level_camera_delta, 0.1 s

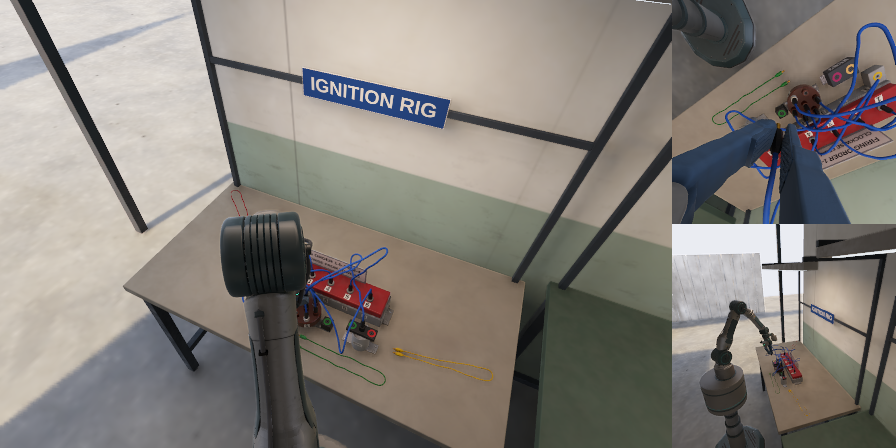R -86 904 594, 16 98 14, -28 -10 96, 12. Base. Camera 1179, 1 71 70, 100 -2 0

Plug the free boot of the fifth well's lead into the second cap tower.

R480533499504486491489 B500500500
